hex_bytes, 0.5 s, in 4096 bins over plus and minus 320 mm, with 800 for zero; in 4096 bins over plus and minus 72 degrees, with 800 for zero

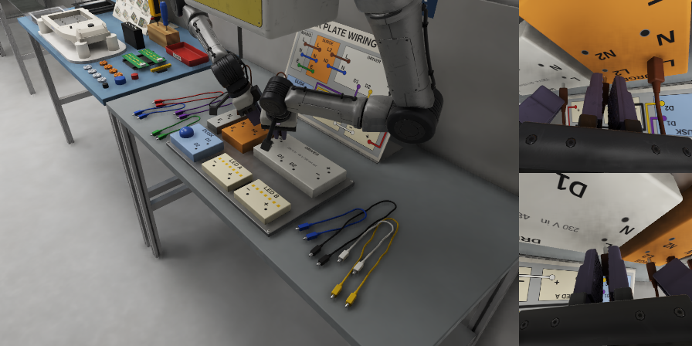R 52 628 988, 9 89 45, -98 0 19, 11. L -14 627 1062, 47 88 -1, 2 0 100, 11. Base. Camera 714, -1 62 79, 100 1 0

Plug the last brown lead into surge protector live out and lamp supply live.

81980082A8057F380EFFF800800800800800800FFF800800800
